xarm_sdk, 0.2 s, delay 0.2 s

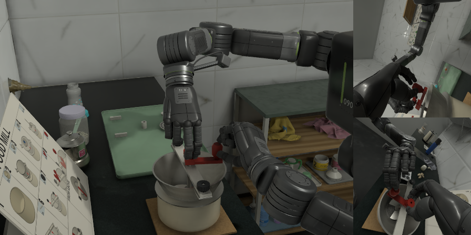R 519 18 175, 0 -1 -100, 15 99 -1, 18, tips 14 30 124, 24 63 125, 6 64 125, -9 40 61, -20 39 55. L 451 44 184, 41 -80 -44, 39 59 -71, 14, tips 15 -32 124, 23 -61 125, 6 -61 125, -10 -40 65, -21 -39 59. Base. Camera 739 738 589, -23 -88 -41, -97 26 -1
right.set_servo_cartesian([519.1, 18.1, 175.4, -179.5, 0.0, 171.1])
right.set_gripper_position(162)
right.move_thumb(14.2, 29.8, 123.7)
right.move_index(23.9, 62.5, 124.9)
right.move_middle(6.5, 63.7, 124.6)
right.move_ring(-9.5, 40.1, 61.0)
right.move_little(-20.4, 39.4, 55.2)
left.set_servo_cartesian([450.9, 44.2, 184.2, -121.7, 33.8, -171.6])
left.set_gripper_position(122)
left.move_thumb(14.6, -32.3, 124.4)
left.move_index(23.4, -60.9, 125.3)
left.move_middle(6.3, -61.3, 125.2)
left.move_ring(-9.5, -40.3, 65.4)
left.move_little(-21.4, -39.2, 59.1)
base.move(0.0, 0.0, 0.0)

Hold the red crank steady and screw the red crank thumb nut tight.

right.set_servo_cartesian([518.7, 18.0, 175.2, -179.6, 0.2, 130.6])
right.set_gripper_position(32)
right.move_thumb(17.2, 41.8, 120.7)
right.move_index(22.7, 56.1, 123.1)
right.move_middle(6.3, 58.1, 122.6)
right.move_ring(-9.4, 41.1, 57.2)
right.move_little(-20.5, 39.7, 52.4)
left.set_servo_cartesian([451.0, 44.4, 184.3, -121.6, 33.7, -171.6])
left.move_thumb(14.6, -32.0, 124.3)
left.move_index(23.4, -61.1, 125.3)
left.move_middle(6.2, -61.0, 125.5)
left.move_ring(-9.6, -40.3, 65.5)
left.move_little(-21.2, -39.6, 59.9)
